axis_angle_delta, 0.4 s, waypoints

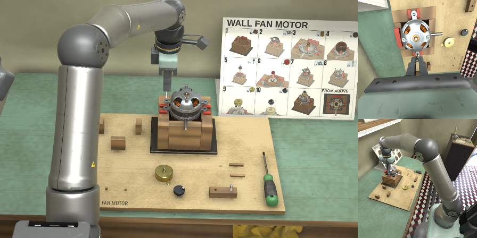R 575 -184 204, -1 0 -100, -100 0 1, 8. Base. Camera -701 -164 1191, 76 -3 -65, -1 -100 4

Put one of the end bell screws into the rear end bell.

position: -0.1 0.0 -1.1; gripper: 0.0
base: 0.0 0.0 0.0
